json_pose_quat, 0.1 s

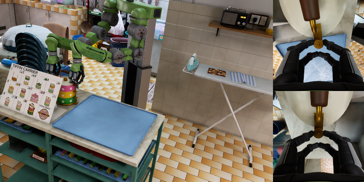R 642 0 1004, 0 0 -100, 84 54 0, 20, tips 19 -18 146, 18 18 146, -18 5 141, -18 -5 141. L 540 177 1003, 0 -1 -100, -93 -36 0, 18, tips 20 17 146, 18 -17 146, -18 -5 141, -18 5 141. Base. Camera 1156 1605 1761, -56 -69 -46, -81 58 11
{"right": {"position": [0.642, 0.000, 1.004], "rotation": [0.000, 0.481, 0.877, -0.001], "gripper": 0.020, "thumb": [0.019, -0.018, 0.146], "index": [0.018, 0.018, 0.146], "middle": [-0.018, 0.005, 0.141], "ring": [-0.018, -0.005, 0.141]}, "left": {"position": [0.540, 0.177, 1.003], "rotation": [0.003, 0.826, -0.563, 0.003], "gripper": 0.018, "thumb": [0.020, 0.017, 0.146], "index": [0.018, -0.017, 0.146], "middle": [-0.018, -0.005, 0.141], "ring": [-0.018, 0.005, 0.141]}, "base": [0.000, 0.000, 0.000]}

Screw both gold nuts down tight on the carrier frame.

{"right": {"rotation": [0.001, 0.483, 0.876, -0.001], "gripper": 0.006, "thumb": [0.019, 0.009, 0.132], "index": [0.018, -0.018, 0.126], "middle": [-0.018, -0.018, 0.127], "ring": [-0.018, 0.018, 0.127]}, "left": {"position": [0.543, 0.180, 1.003], "rotation": [0.003, 0.777, -0.630, 0.002], "gripper": 0.002, "thumb": [0.019, -0.011, 0.131], "index": [0.018, 0.022, 0.123], "middle": [-0.018, 0.020, 0.125], "ring": [-0.018, -0.019, 0.126]}}
